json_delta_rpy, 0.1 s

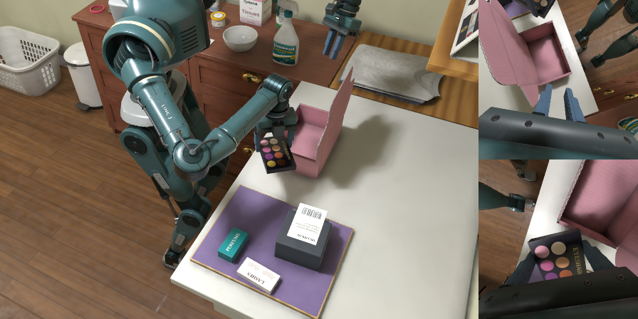R 405 -170 128, -1 -1 -100, 90 43 -1, 85. L 514 121 274, -18 -33 -93, -71 69 -11, 24. Base. Camera 560 -1064 1027, -19 66 -73, 96 27 -1

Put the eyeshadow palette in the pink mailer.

{"right": {"position": {"x": 5.0, "y": 25.0, "z": -0.3}, "rotation": {"roll": 0.6, "pitch": 0.1, "yaw": 6.9}, "grip": 0.73}, "left": {"position": {"x": 7.4, "y": 4.4, "z": -2.4}, "rotation": {"roll": -1.5, "pitch": 1.5, "yaw": 4.3}}}
